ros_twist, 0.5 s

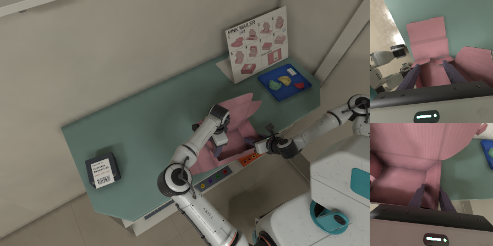R 477 -97 886, 65 0 -76, -1 -100 -1, 42. L 494 108 928, -1 -1 -100, 100 -6 -1, 77. Base. Camera 102 419 1902, 48 -21 -85, -40 -92 0

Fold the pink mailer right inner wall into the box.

right_twist: {linear: {x: 0.004, y: -0.029, z: 0.014}, angular: {x: -0.03, y: 0.00, z: -0.03}}
right_gripper: {position: 0.015}
left_twist: {linear: {x: 0.000, y: 0.000, z: 0.000}, angular: {x: 0.00, y: 0.00, z: 0.00}}
left_gripper: {position: 0.077}
cmd_vel: {linear: {x: 0.000, y: 0.000}, angular: {z: 0.000}}
